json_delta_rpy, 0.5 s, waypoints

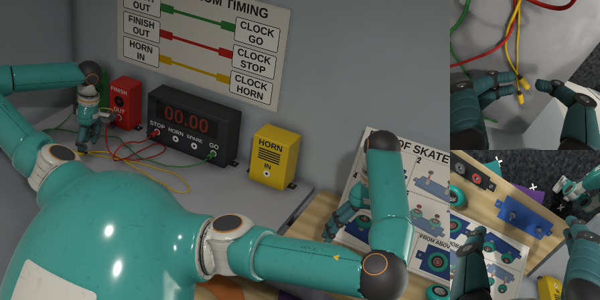R 332 -438 145, 0 1 -100, -57 82 1, 126, tips 0 -75 146, 12 74 147, -12 74 147. L 399 396 38, -1 6 -100, -95 -32 -1, 29, tips 0 24 129, 12 -22 130, -12 -22 130. Base. Camera -852 -671 1051, 76 38 -52, 49 -87 8

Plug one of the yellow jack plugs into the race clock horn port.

{"left": {"position": {"x": -1.8, "y": 19.6, "z": -1.7}, "rotation": {"roll": -0.1, "pitch": 0.0, "yaw": 30.6}, "thumb": {"thumb_x": 0.0, "thumb_y": -1.0, "thumb_z": 0.0}, "index": {"index_x": 0.0, "index_y": 0.3, "index_z": -0.1}, "middle": {"middle_x": 0.0, "middle_y": 0.2, "middle_z": 0.0}}}
